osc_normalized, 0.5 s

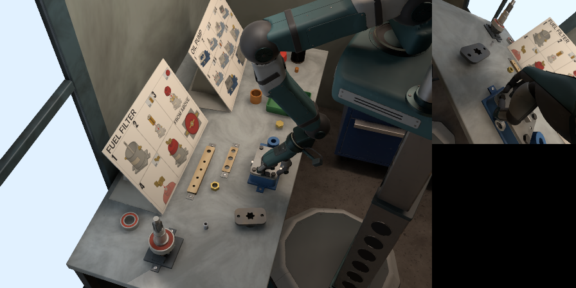R 258 175 58, 1 0 -100, 78 63 0, 9, tips 17 30 106, 18 64 108, 6 43 74. Camera -69 938 1207, 37 -52 -77, -83 -56 -2

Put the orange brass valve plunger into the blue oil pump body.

[-0.001, -0.014, 0.269, 0.000, 0.004, -0.022, 0.82, 0.000, 0.000, 0.000, 0.000, 0.000, 0.000, 0.000, 0.000, 0.000]
